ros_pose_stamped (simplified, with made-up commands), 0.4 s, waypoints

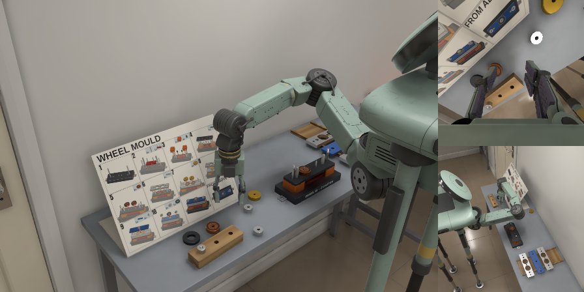R 545 244 101, 0 -1 -100, -63 -78 1, 55. Base. Camera -223 896 865, 67 -54 -50, -62 -78 0
pose: {position: {x: 0.5454, y: 0.2442, z: 0.1006}, orientation: {x: 0.943, y: -0.334, z: -0.001, w: 0.004}}
gripper: {position: 0.0554}
base: {forward: 0.0000, left: 0.0000, turn_left: 0.000}

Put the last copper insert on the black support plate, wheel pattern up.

pose: {position: {x: 0.5492, y: 0.3010, z: 0.0647}, orientation: {x: 0.965, y: -0.261, z: 0.000, w: 0.000}}
base: {forward: 0.0002, left: -0.0001, turn_left: 0.000}
